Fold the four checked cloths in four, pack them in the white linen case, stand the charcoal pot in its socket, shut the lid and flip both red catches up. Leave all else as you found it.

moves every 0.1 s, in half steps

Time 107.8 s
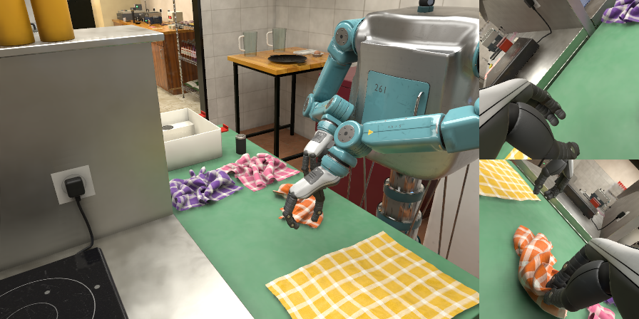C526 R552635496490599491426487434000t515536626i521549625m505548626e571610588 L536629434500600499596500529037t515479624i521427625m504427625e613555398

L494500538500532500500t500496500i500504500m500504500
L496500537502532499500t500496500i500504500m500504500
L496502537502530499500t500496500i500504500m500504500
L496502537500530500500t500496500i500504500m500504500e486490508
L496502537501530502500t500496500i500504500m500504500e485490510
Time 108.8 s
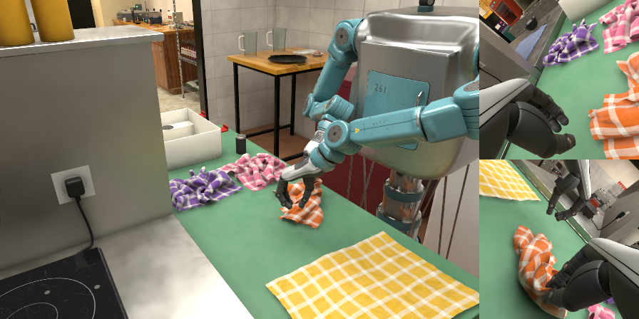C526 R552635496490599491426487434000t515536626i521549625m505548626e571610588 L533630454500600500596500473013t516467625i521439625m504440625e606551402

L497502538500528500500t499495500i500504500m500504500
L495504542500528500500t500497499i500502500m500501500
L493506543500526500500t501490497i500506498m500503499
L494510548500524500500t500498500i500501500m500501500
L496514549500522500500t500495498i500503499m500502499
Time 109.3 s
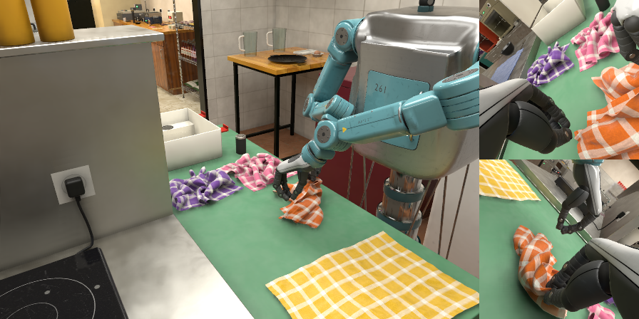C526 R552635496490599491426487434000t515536626i521549625m505548626e571610588 L532631465500600500587500450000t516459623i521445624m504444625e599549408

L496518549500522500500t500492497i500505498m500503499
L496520544500522500500t499504501i500499501m500500501e477514529
L496522537500524500500e485526522
Re493498501 L499524524502520499500i500498501e494536515
L500528513502514499500m500499500e500536510
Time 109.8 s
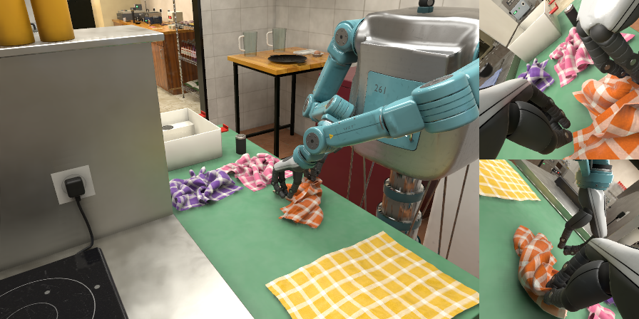C526 R552635496490599491426486434000t515536626i521549625m505548626e570611588 L531636475501600500575499434003t515462624i521444625m504444625e594554415

L501534504500510500500
L501542502
L499536498
L500520500
L500504500
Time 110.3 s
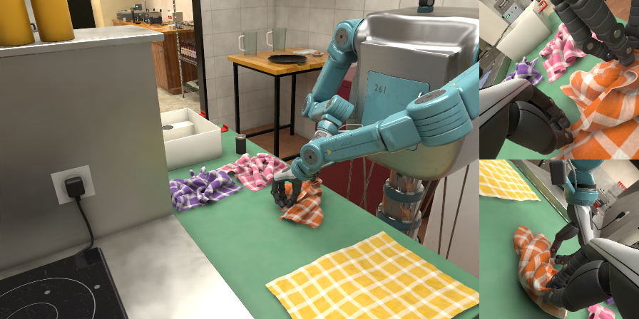C526 R552635496490599491426487434000t515536626i521549625m505548626e570610588 L531645476501600500572499431004t515463624i521444625m504444625e594561417

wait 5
L499500498
hold
hold
hold
L500502500
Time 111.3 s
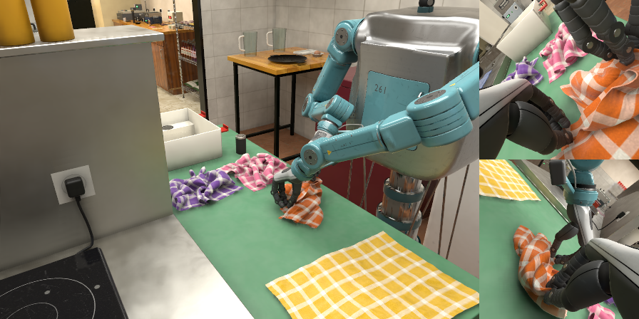C526 R552635496490599491426487434000t515536626i521549625m505548626e570610588 L531645475501600500572499431004t515463624i521444625m504444625e594561417

L500506500
L500508500
L500510500
L500510500
L500510500
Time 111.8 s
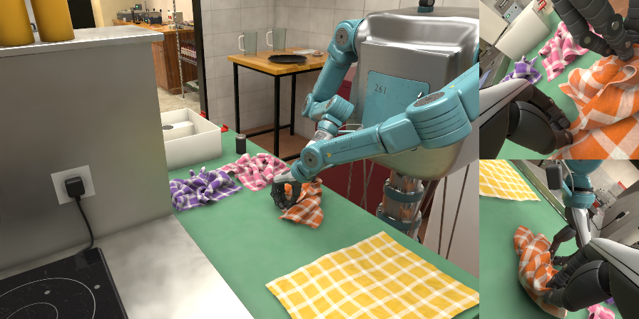C526 R553635496490599491426486434000t515536626i521549625m505548626e570610588 L531646476500600500572500431003t515463624i521444625m504444625e594562418

L502512499
Lt501500500
hold
Li501498501
Lm499499501
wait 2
Lm500498501
R497496500t501521493i499491496m500494496 Li500497501
R486484498t501519494i499492497m500495497
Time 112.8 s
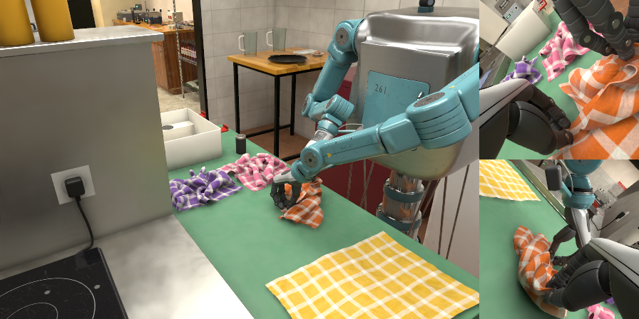C526 R552634497490599491426487434000t515536626i522549625m505548626e570610588 L531646476500600500572500431003t515463624i521445625m504444625e594562418

R478472497502498499500t501518494i499493497
R473468495502496499500 Li500496501
R473468495502496499500
R475468497t501517495
R475466497502496499500i499494497 Lt501500501m500498501
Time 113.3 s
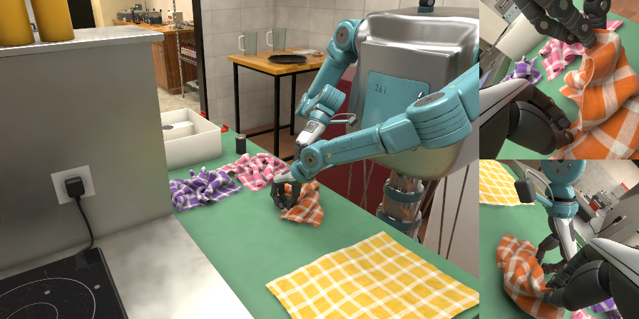C526 R546626496491599492427488432000t515536626i522549625m505548626e564609584 L531646476500600500572500431003t515463624i521445625m504444625e594562418

R473466495 Li500496501
R473468495502496499500 Lm500497501
R475468497t501516495 Lt501500500
R478470497500496500500
R486484498
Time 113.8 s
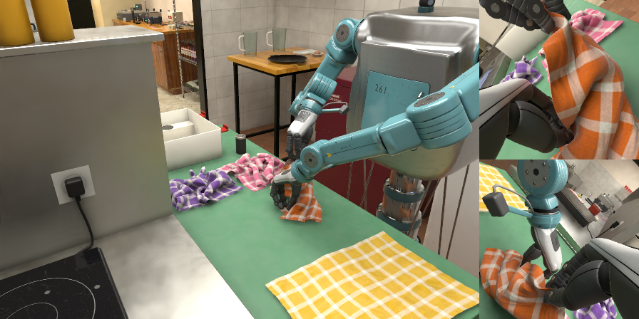C526 R540617495492599492430489430000t515536626i522549625m505548626e557607580 L531646475500600500572500431004t515462625i521443625m504443625e594562418

L503510500
Lt500501500
L503512500m500499500
R500500500
Lm500499501
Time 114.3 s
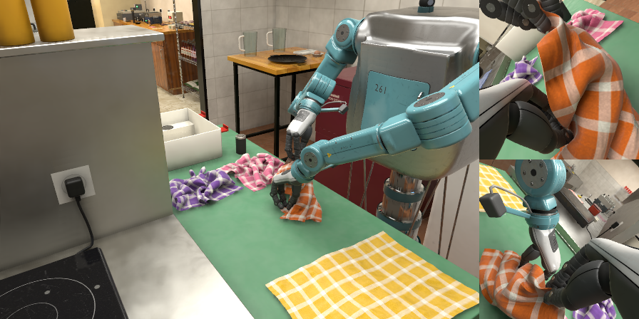C526 R539617495492599492430489430000t515536626i522549625m505548626e556607580 L531646476500600500572500431004t515462624i521444625m504443625e594562418

Lt500502500i501497501
R499500498
hold
Lt500501501i501497502
hold
Lm500499501
Li500496501
R497496500 Lt499501500
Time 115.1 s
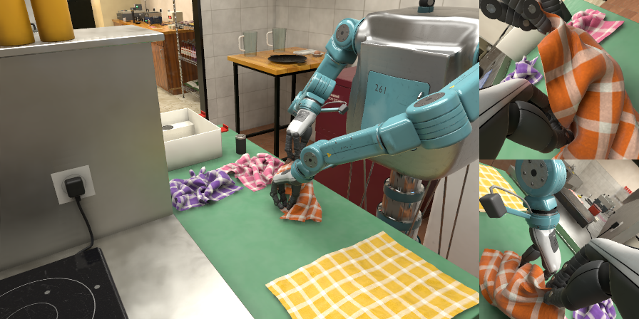C526 R539617495492599492430489430000t515536626i522549625m505548626e556607580 L531646476500600500572500431004t516463625i521444626m504444626e594562418

R494492499
R494490499
R494488499502500499500e488492494
R494488499m499496498e486492496
R496488501 L503512498m500499500
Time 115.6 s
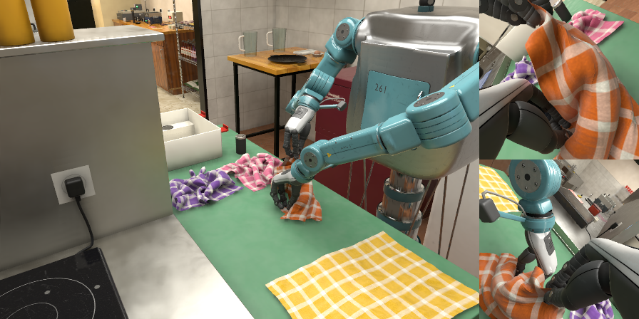C526 R538614495492599493430490429000t515536626i522549625m504548626e554606579 L531646476500600500572500431004t515463625i521444626m504444626e594562418

R496488501 Li500496501
R494488499499498498500
R496490498m501496498
R494490499 Li500495501
R494490499
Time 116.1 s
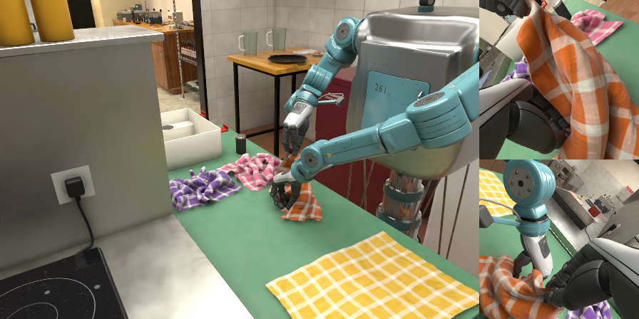C526 R537611495493599492431490429000t515536626i522549625m504547626e552605577 L531646476500600500572500431004t515462624i521444625m504443625e594562418

R494490499
R496490498
R496490498
R494490499
R494490499500498500500 Lt500502500m500500501
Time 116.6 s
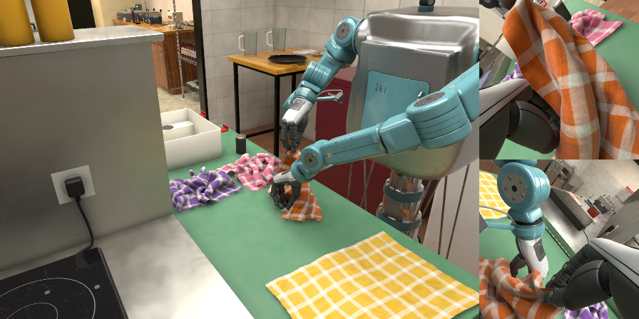C526 R536609494493599492431490429000t515536626i522549625m504547626e551604576 L531646476500600500572500431004t515462624i521444625m504443625e594562418

R494488499
R494488499 Li501496501
R494490499
R494490499 Lm500499500
R494490499
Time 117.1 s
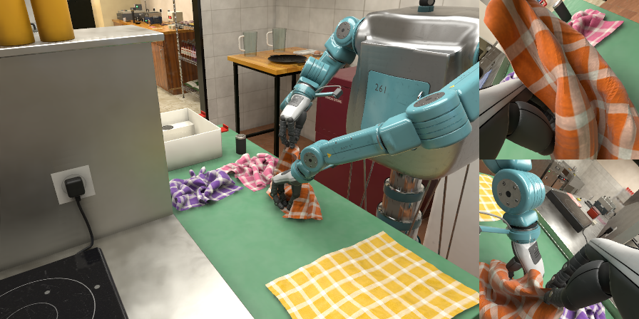C526 R535606494493599492431490428000t515536626i522549625m504547626e549603574 L531646476500600500572500431004t515463624i521443625m504444625e594562418

R494490499
R494490499502498499500
R496490498
R494488499 Lt500497499i500501500m500501500
R494488499 L504512499t500494498i499504499m500502499
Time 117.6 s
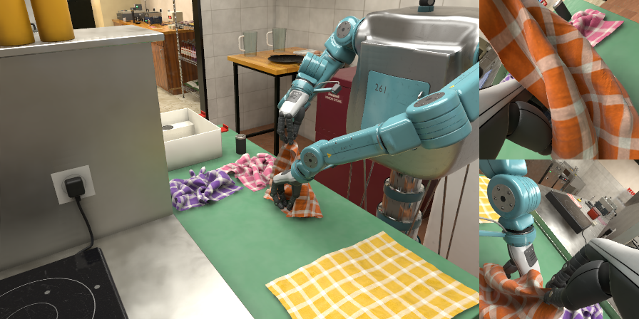C526 R534603494494600493432490428000t515536626i522549625m504547626e547602572 L531646476500600500572500431003t515462624i521444625m504444625e594562418

R494490499
R496492498 L503512498
R499494498
hold
L505512496
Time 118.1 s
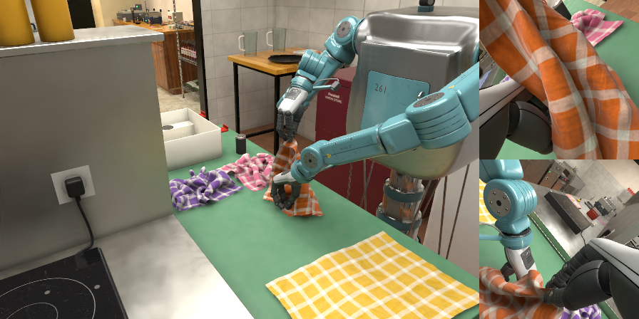C526 R533601494494600493432490428000t515536626i522549625m504547626e546602571 L531647476500600500572500431000t515458622i520447624m504446624e594563418

L505514496
hold
hold
L499488496
L497478490t500503501i501496501m500496501
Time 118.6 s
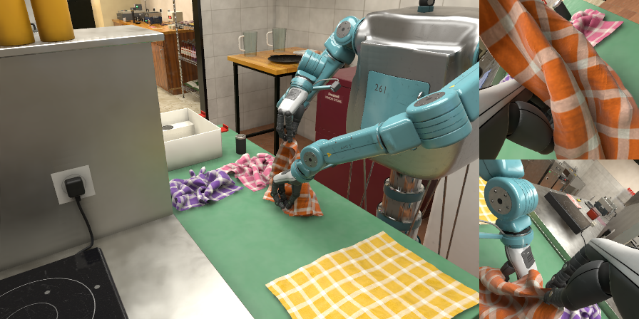C526 R533601494494600493432490428000t515536626i522549625m504547626e546602571 L530645475501600500572500431000t515458623i520447624m504446624e595562418

L492470486498498501500t500512501i501489501m500489501
L491474482498494501500t500519502i500483501m500485501
L485476474500492500500t500517501i500485500m500486500
L481480466500494500500i500491500m500492500
L479482460500494500500
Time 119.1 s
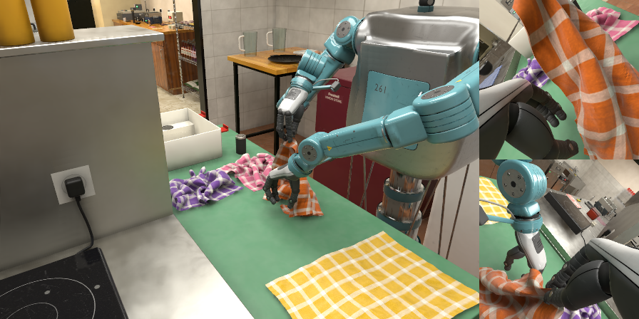C526 R533601494494600493432490428000t515536626i522549625m504547626e546602571 L527639469500600499575499434034t515478624i521428625m504429625e596558415

L481484459500492500500
L485484461500490500500
L489484463500490500500
L493486462500488500500e507482487
L495486461500488500500
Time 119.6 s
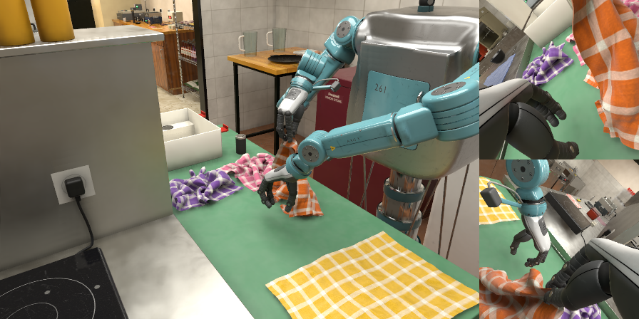C526 R533601494494600493432490428000t515536626i522549625m504547626e546602571 L524635458500600499581499442036t515479624i521428625m504428625e598556411

L496486462500488500500
L497486461500488500500
L498486458500488500500
L499486457500486500500
L503488459500486500500
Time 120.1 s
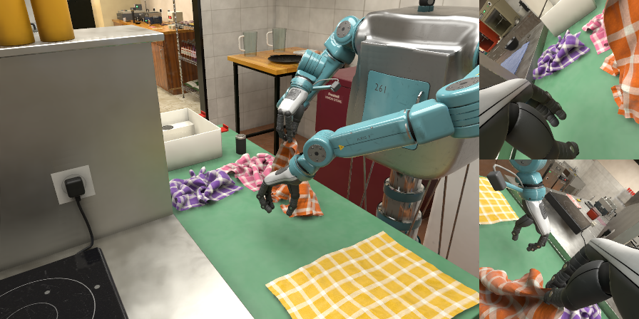C526 R533601494494600493432490428000t515536626i522549625m504547626e546602571 L523631448500600500588500452036t515479624i521428625m504428625e601552407

L505490458500488500500
L507490457500488500500
L508490458500488500500
L506494472
hold
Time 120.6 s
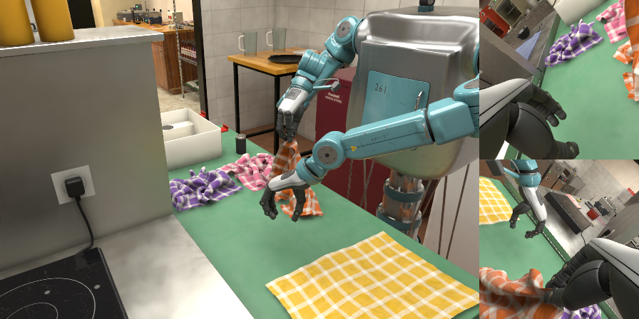C526 R533601494494600493432490428000t515536626i522549625m504547626e546602571 L525629438500600500591500459036t515479624i521428625m504428625e606550402

hold
hold
R508514501498500501500
R518526504
R523532507498502501500
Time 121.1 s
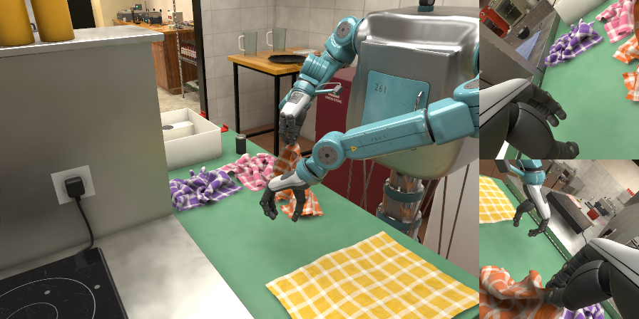C526 R536604494493599492432489428000t515536626i522549625m504547626e548603573 L525629438500600500591500459036t515479624i521428625m504428625e606551402

R524532504498504501500
R520532502
R513522500
hold
hold
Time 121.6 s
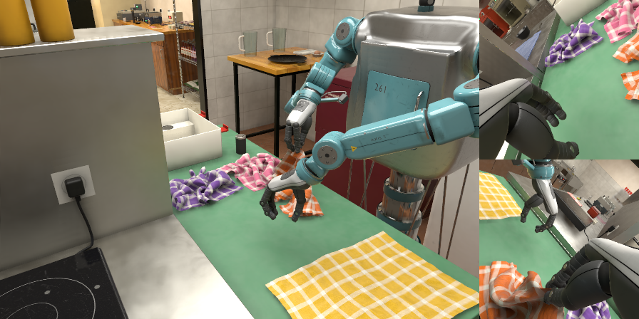C526 R539610495493599492430489429000t515536626i522549625m504547626e553605577 L525629438500600500591500459036t515479624i521428625m504428625e606551402

hold
R524538504503504500500i499495498m500497498
R553574512503506500500t500507497i499503500m500504499
R570588518502508499500t500494499i500514502m500515501
R572586520502508499500t500486499i500522501m500519501
